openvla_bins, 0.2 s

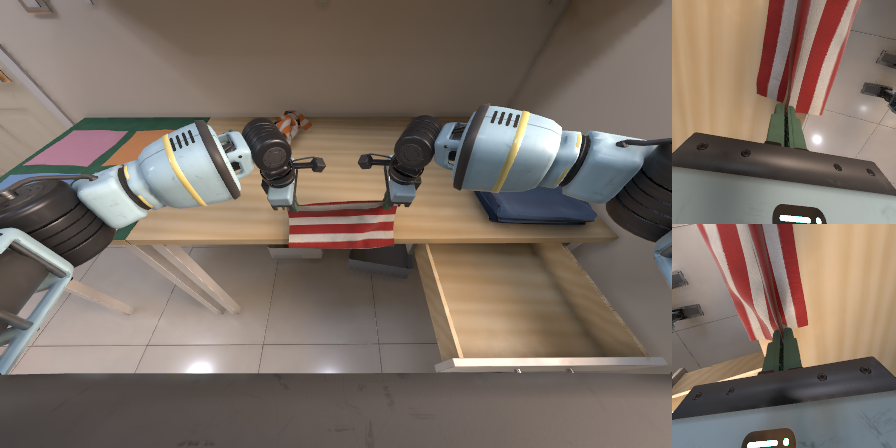R 134 -55 591, -8 45 89, -1 -89 45, 2. L -110 -46 588, 7 45 89, -1 89 -45, 3. Base. Head 0 52. Camera 1305, 0 -62 -78

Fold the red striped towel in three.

128 128 141 125 128 128 0 128 128 140 125 128 128 0 128 128 128 128 128
